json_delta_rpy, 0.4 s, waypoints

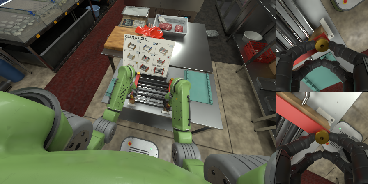R 415 -130 121, 0 0 -100, -80 -60 0, 19, tips 18 -17 146, 18 18 146, -18 6 142, -18 -5 142. L 438 158 122, 0 0 -100, -81 58 0, 18, tips 18 17 146, 18 -17 146, -18 -6 142, -18 5 142. Base. Head 13 60. Camera 98 15 797, 49 11 -87, 23 -97 0

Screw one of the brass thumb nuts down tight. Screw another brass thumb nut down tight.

{"right": {"position": {"x": 15.3, "y": 2.8, "z": 0.5}, "rotation": {"roll": 0.3, "pitch": -0.2, "yaw": -52.2}, "grip": 0.02, "thumb": {"thumb_x": 0.0, "thumb_y": 14.6, "thumb_z": -6.0}, "index": {"index_x": 0.0, "index_y": -20.1, "index_z": -8.0}, "middle": {"middle_x": 0.0, "middle_y": -7.0, "middle_z": -3.0}, "ring": {"ring_x": 0.0, "ring_y": 8.1, "ring_z": -4.0}}, "left": {"position": {"x": 7.7, "y": -13.6, "z": 0.3}, "rotation": {"roll": 0.3, "pitch": -0.1, "yaw": -51.8}, "grip": 0.03, "thumb": {"thumb_x": 0.0, "thumb_y": -17.0, "thumb_z": -7.4}, "index": {"index_x": 0.0, "index_y": 24.1, "index_z": -11.0}, "middle": {"middle_x": 0.0, "middle_y": 11.1, "middle_z": -5.1}, "ring": {"ring_x": 0.0, "ring_y": -10.6, "ring_z": -5.6}}, "base": {"forward": 0.0, "left": -0.1, "turn_left": 0.0}, "head": {"pan": -0.1, "tilt": -0.2}}
